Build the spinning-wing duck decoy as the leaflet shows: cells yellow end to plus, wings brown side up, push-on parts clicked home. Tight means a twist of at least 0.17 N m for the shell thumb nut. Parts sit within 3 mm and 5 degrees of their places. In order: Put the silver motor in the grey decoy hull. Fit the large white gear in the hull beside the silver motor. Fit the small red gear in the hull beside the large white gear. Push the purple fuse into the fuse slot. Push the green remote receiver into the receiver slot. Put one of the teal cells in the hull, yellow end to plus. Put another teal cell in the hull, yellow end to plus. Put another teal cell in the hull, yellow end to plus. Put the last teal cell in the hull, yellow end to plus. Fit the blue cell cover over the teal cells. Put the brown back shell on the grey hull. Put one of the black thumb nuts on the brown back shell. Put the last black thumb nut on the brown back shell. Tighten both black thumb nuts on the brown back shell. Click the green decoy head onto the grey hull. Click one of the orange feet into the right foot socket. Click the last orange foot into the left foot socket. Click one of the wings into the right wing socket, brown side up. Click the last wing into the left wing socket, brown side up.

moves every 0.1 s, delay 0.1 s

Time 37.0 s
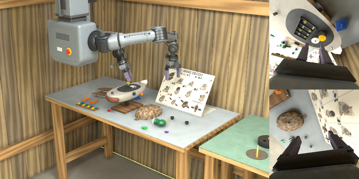C520 R568728934500600500581500558094e540636871 L490736954538592490535496594038e417652999

L470501497509531494500
L473502496509531493500e480494515
L475503496509531493500e482494512
L477504496509531492500e481497512
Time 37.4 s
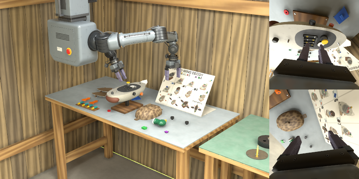C520 R568728934500600500581501558094e540636871 L477736953541590484573479566031e408650999

L477505497509530492500
L478504497510530491500
L479506496510530490500
L479507496510529490500
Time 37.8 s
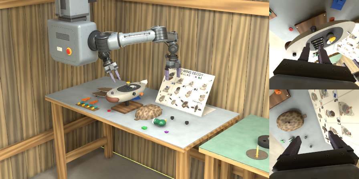C520 R568728934500600500581500558094e540636871 L468738951543588478589463528031e402650999

L480507496511529490500e484501507
L480507495511529489500e483502507
L481507495511529488500e481505507
L481508496511529488500
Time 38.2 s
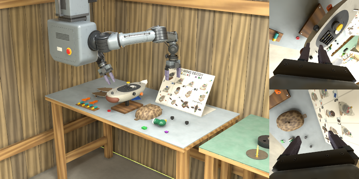C520 R568728934500600500581500558094e540636871 L459741949546584472584448481031e394651999

L482510495512528487500
L483511494512528487500
L483511494512528487500e473521504
L484513495512528486500e465530502
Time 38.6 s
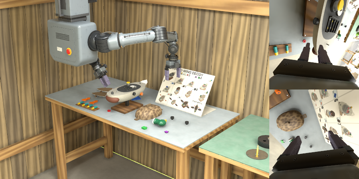C520 R568728934500600500581501558094e540636871 L451745947548581466555442440031e385656999

L484515493512527485500e466531499
L487516493513527484500e468530497
L488518492513526484500e476525495
L491520491513526484500e482523494
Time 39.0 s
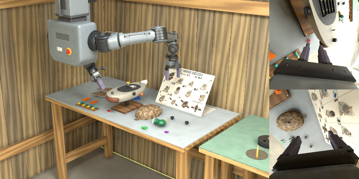C520 R568728934500600500581501558094e540636871 L444751944551577460512448415031e371669999

L495522491513526483500e487524492
L500523490513525483500e495522492
L504524489514524482500e499524490
L511526488514524482500e507524489
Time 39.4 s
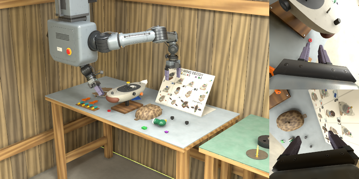C520 R568728934500600500581501558094e540636871 L443762939553571454461472412031e366681999

L516528487514524482500
L519525489510518486500
L516519492505508494500
L511512496
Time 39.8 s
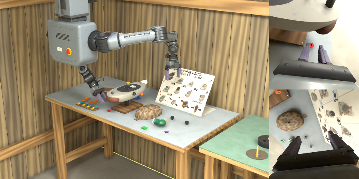C520 R568728934500600499581500558094e540636871 L449773935555567450434498425031e372688999

L505505498
hold
hold
hold
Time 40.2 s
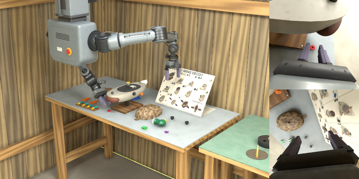C520 R568728934500600500581501558094e540636871 L451776933555567450433499426031e376690999

L505511497500500499500
L510522493
L509520492
L505513496
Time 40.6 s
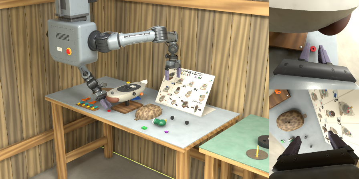C520 R568728934500600499581501558094e540636871 L454782931555567450433500426031e378694999

L502507498
L502504498
hold
hold
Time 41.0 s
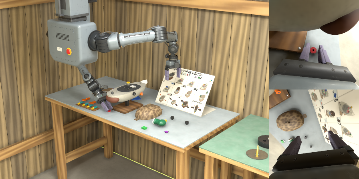C520 R568728934500600500581501558094e540636871 L455785930555567450433500426031e380697999

L500500500500501500469
L500500500
L500500500500500500500
hold
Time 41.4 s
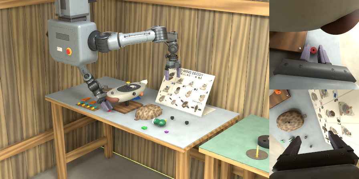C520 R568728934500600500581501558094e540636871 L455785930555567450433500426021e380697999

hold
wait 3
L500496500
L499491501
L492486505499500501500
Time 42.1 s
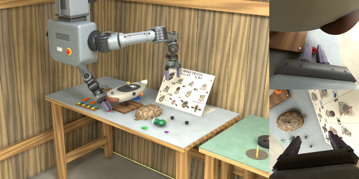C520 R568728934500600500581501558094e540636871 L455784930555567450433500426020e380696999

L483480508498501503500
L476471511495504507500
L473463514492505511500e489460523
L476457516489506516500
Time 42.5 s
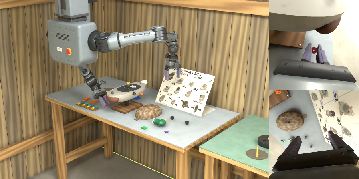C520 R568728934500600500581501558094e540636871 L447773934548568445431491428020e373684999

L483454514487506519500
L496453513488505519500
L509453512491503518500
L524458511495501514500
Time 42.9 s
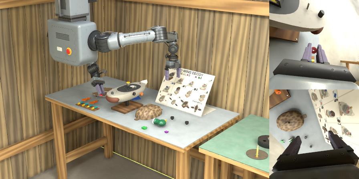C520 R568728934500600500581501558094e540636871 L442755940529567431432464436020e373670999

L537466508498498508500
L546473506503494501500
L551480506508491496500e526486496
L554487506511488490500e524490495
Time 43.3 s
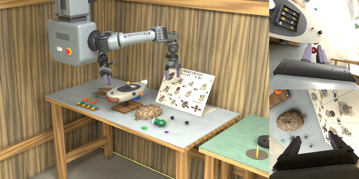C520 R568728934500600500581500558094e540636871 L456740944522569431439454435020e384660999

L556491506513486485500
L557495507513486483500
L557499507512487482500
L555506507511490484500
